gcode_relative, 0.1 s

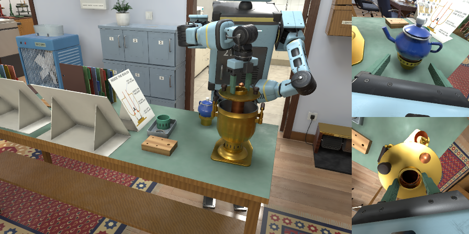R 559 -49 1104, -1 2 -100, -53 85 2, 60. L 251 -128 865, 51 -77 -37, -84 -55 0, 102. Base. Camera 1571 -184 1458, -89 -11 -44, -12 99 0

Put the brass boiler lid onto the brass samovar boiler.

T1 G91 G1 X-0.5 Y-0.2 Z-9.3 A0.0 B0.0 C0.0 S49.8
T2 G91 G1 X5.5 Y-7.5 Z-3.0
